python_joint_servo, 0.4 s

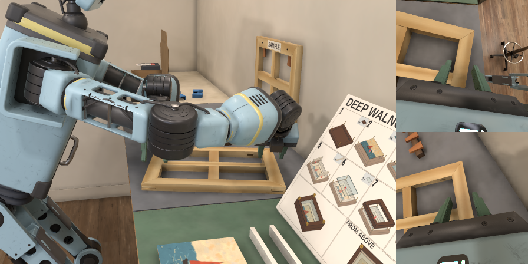R joints 99 43 -73 72 -73 68 -54, 632 -215 45, 14 60 -79, 97 -24 -1, 48. L joints 87 0 -76 108 -112 75 -5, 306 -187 45, -14 -56 -82, -97 25 -1, 49. Torso joints 418. Base. Camera 205 -1249 459, 19 93 -30, 98 -20 1
right.servo_j([1.736, 0.743, -1.282, 1.260, -1.269, 1.181, -0.934])
right.gripper.move(0.048)
left.servo_j([1.518, 0.000, -1.324, 1.880, -1.954, 1.312, -0.086])
left.gripper.move(0.049)
torso.move(0.418)
base.move(0.000, 0.000, 0.000)

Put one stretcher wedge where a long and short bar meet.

right.servo_j([1.855, 0.744, -1.350, 1.430, -1.418, 1.177, -0.487])
right.gripper.move(0.047)
left.servo_j([1.573, 0.111, -1.224, 1.993, -1.907, 1.384, 0.027])
